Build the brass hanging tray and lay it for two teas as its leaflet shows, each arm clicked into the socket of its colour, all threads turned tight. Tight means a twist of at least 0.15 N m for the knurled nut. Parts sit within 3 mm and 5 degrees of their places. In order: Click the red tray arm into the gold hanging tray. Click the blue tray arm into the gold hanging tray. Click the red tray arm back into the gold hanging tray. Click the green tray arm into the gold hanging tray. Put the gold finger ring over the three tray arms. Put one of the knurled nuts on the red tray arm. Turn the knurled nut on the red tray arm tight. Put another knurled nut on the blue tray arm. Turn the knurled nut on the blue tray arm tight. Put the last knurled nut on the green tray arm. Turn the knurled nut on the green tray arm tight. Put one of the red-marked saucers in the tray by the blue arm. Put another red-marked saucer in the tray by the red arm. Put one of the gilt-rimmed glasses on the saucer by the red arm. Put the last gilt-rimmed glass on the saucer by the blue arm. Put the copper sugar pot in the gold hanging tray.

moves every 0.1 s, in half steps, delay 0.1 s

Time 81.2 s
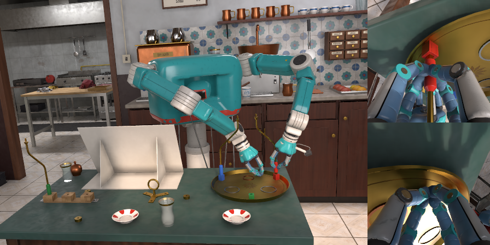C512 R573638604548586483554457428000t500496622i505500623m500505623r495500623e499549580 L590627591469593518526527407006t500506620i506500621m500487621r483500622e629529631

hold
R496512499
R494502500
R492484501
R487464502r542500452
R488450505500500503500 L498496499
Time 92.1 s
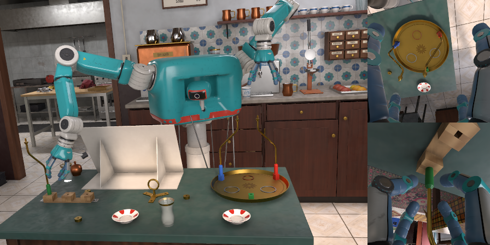C512 R364617577461591487466473410041t500473623i528500623m500527623r472500623e377504618 L581539605500600502591499541126t500573623i573500623m500427623r427500623e619463663

R500498500
hold
hold
hold
R493510496
R487526491
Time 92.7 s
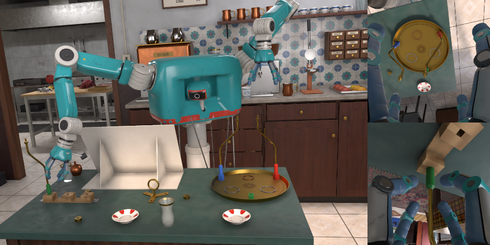C512 R363617576461591487466473410041t500473623i528500623m500527623r472500623e377504617 L581539605500600502591499541126t500573623i573500623m500427623r427500623e619463663

R482534490
R481536492
R484532494
R487528497t500504500i495500500m500497500r504500500
R490520497t500505500m500496500r505500500
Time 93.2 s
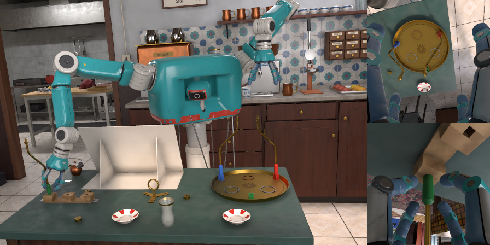C512 R359626574461591487466473410041t500473623i528500623m500527623r472500623e378509608 L581539605500600502591499541126t500573623i573500623m500427623r427500623e619463663

R493512499t500505500i495500500r505500500
R497504500t500505500i494500500m500496500r505500500
Rt500505500i495500500m500496500r505500500
Rt500505500i494500500m500496500r505500500
Rt500505500i494500500m500496500r505500500
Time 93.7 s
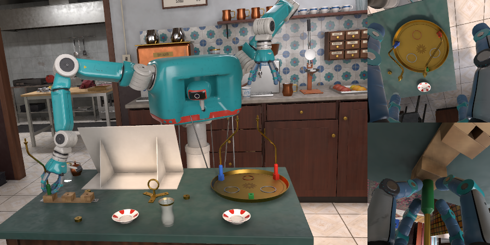C512 R358629574461591487466473410027t500481623i520500623m500522623r479500623e379512605 L581539605500600502591499541126t500573623i573500623m500427623r427500623e619463663

Rt500505500i494500500m500496500r505500500
Rt500505500i494500500m500496501r506500500
Rt500505500i494500500m500496501r506500500
Rt500500499i494500500m500495500r504500500
Rt500499499i498500499m500494499r501500499
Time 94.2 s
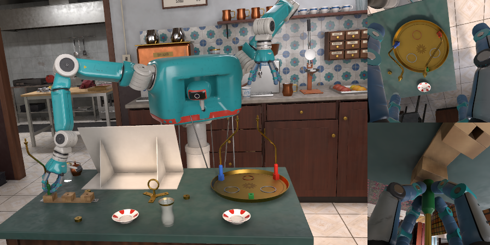C512 R358629574461591487466473410017t500487624i513500624m500517624r485500624e379512605 L581539605500600502591499541126t500573623i573500623m500427623r427500623e619463663

Rm500494500
R497498500503500497500t500501500i496500498m500498499r504500498
R499498502502500494500t500514493i478500487m500481488r523500487
R499498502501500496500t500525484i464500471m500467472r537500472
R500496500t500531475i457500456m500460458r544500457
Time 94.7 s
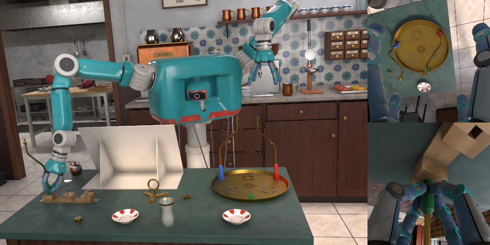C512 R358629574464592488466475410011t500488622i511500623m500512623r486500623e379511605 L581539605500600502591499541126t500573623i573500623m500427623r427500623e619463663

R500490500t500529476i459500457m500460459
R500482500r543500457
R499466502500500500500m500461460
R499454502t500527478
R499450502
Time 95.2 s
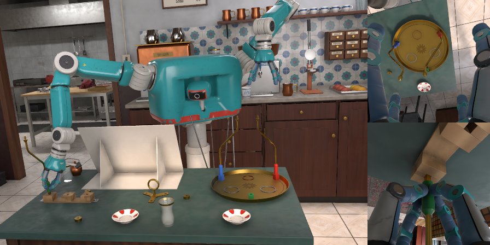C512 R358625574464593488466475409009t500489621i510500623m500512622r487500623e378509608 L581539605500600502591499541126t500573623i573500623m500427623r427500623e619463663

R500454500
R502470501 L500498500
hold
R500496500
hold
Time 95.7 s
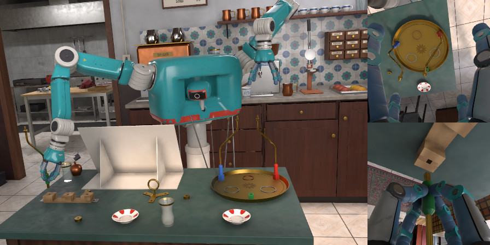C512 R358618574464593488466475409009t500490621i510500623m500512622r487500623e377505616 L581539605500600502591499541126t500573623i573500623m500427623r427500623e619464663

hold
R521486497500508500500
R546480492500516500500
R573486486498524499500i460501457r543501456
R589496479498530499500
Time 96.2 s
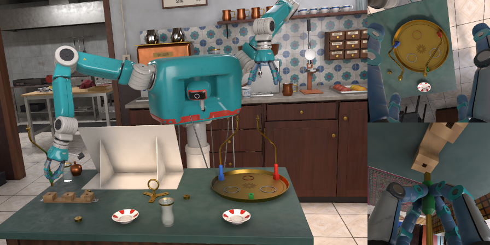C512 R364615573463593491459475412009t500490621i509500623m500512622r487500623e377504616 L581539605500600502591499541126t500573623i573500623m500427623r427500623e619464663

R596504474499534502500i460501457r543501456
R593508474499536502500i460501457r543501456
R592510476498538499500i460501457r543501456
R588512478498538499500i460501457r543501456
R585510478500538500500i460502457r543502456
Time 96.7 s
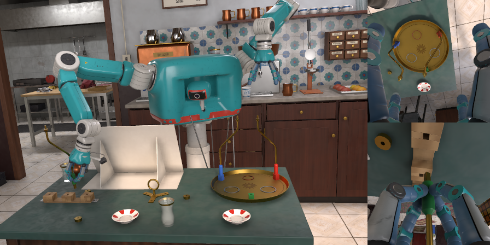C512 R389618567463593503433475431009t500490621i509500623m500512622r487500623e381510602 L581539605500600502591499541126t500573623i573500623m500427623r427500623e619464663

R583508479500538500500t500526479i460502457r543502456
R579508481498538499500i460502457r543502456
R578508483498538499500i459502457r543502456
R578506483499538502500i459502457r543502456
R577504484499538502500i460502457r543502456
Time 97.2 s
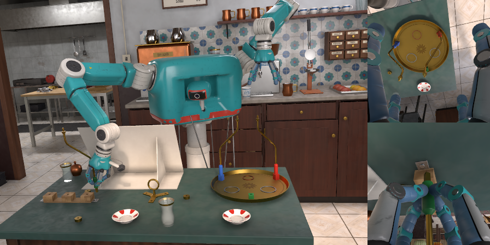C512 R411620562466593515413475458009t500490621i509500623m500512622r487500623e389517587 L581539605500600502591499541126t500573623i573500623m500427623r427500623e619464663

R574502484498538499500i460502457r543502455
R573502486498538499500i460502457r543502455
R573500486500538500500i460502457m499461460r543502455
R573498486500538500500i460502457m499461460r543502455
R571498487499538502500i460502457r543502455
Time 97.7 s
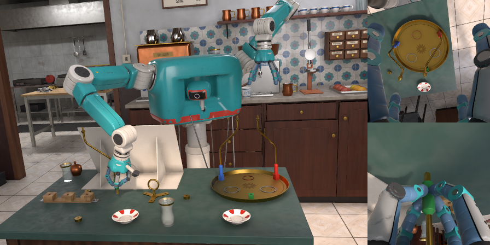C512 R431621558473593526404474491009t500490621i509500623m500512622r487500623e399523576 L581539605500600502591499541126t500573623i573500623m500427623r427500623e619464663

R570498489499538502500i460502457m499460460r543502455
R570496489500538500500t500526480i460502457m499460460r543502455
R570494489500538500500i460502457m499460460r543502455
R570494489499538502500i460502457m499460460r543502455
R570494489499538502500i460502457m499460460r543502455
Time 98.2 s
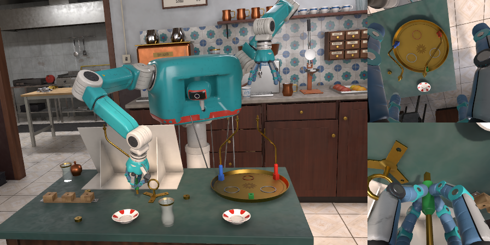C512 R450621555482592534407473526009t500489621i509500623m500512622r487500623e409528569 L581539605500600502591499541126t500573623i573500623m500427623r427500623e619464663

R569492490498538499500i460502457m499460460r543502455
R569492493498538499500i460502457m499460460r543502454
R570492492500538500500i460503457m499460460r543502454e538506483
R570492492500538500500i460503457m499460460r543502454
R570492492500538500500i460503457m499460460r543503455
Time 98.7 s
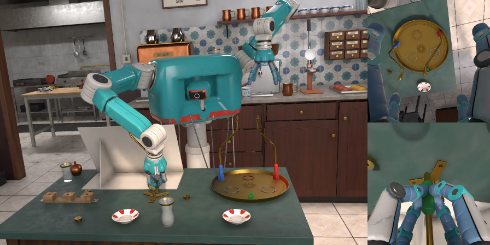C512 R469620552495592538422473557009t500489621i509500623m500512622r487500623e418531564 L581539605500600502591499541126t500573623i573500623m500427623r427500623e619463663

R570492494500538500500i460503457m499460460r543503455
R572490493499538502500i460503457m499460460r543503455
R573488494499538502500i460503456m499460459r543503454
R573490494500538500500i460503456m499460459r543503454
R573490494500538500500t500525481i460503457r543503455
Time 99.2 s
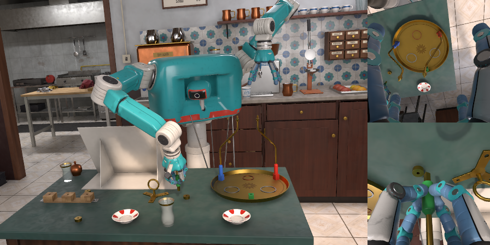C512 R489618550508593537447472580009t500489621i509500623m500512622r487500623e428533561 L581539605500600502591499541126t500573623i573500623m500427623r427500623e619463663

R575490496500538500500i460503457m499460459r543503455
R578488495500538500500i460503457m499460459r543503454
R579490497500538500500i460503457m499460459r543503454
R580490495500538500500i460503457m499460459r543503454
R582490496500538500500i460503456m499460459r543503454
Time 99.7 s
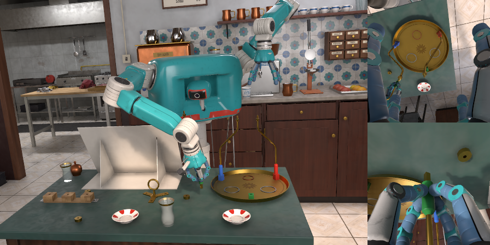C512 R510616549520592533478472593009t500489621i509500623m500512622r487500623e439534559 L581539605500600502591499541126t500573623i573500623m500427623r427500623e619463663

R584492498500538500500i460503457m499460459r543503455e559496495
R588494499500538500500i460503457m499460459r543503455
R591494499500538500500i460503457m499460459r543503454
R593500498500536500500i460503457m499460459r543503454
R592506497500534500500t500524482i460503457m499460459r543503454
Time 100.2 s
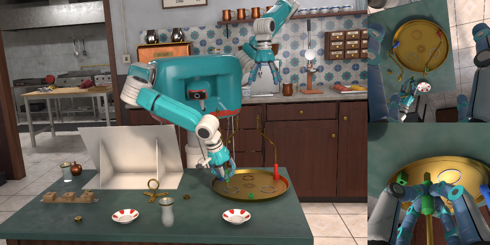C512 R534616548529592524512471595009t500489621i509500623m500512622r487500623e455534558 L581539605500600502591499541126t500573623i573500623m500427623r427500623e619463663

R582514496500530500500i460503457m499460459r543503454
R565520498500524500500i460503457m499460459r543503454
R539524497500516500500i460503457m499460459r543503454
R521522497500510500500i460503457m499460459r543503454
R507512498498506499500i460503456m499460458r543503453
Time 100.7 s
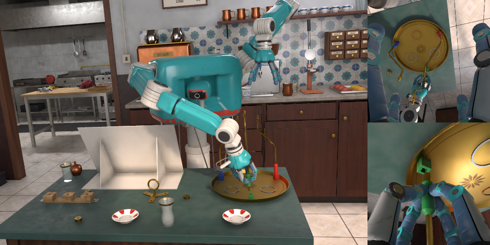C512 R551621546533593518533471590009t500489621i509500623m500512622r487500623e472540562 L581539605500600502591499541126t500573623i573500623m500427623r427500623e619463663

R502502501i460503456m499460458r543503453
Ri460503456m499460458r543503453
Ri460503456m499460458r543503453
R499498502i460504456m499460458r543503453
R502500501502498504500i460504456m499460458r543503453
R504504501503496505500i460504457m499460459r543503454
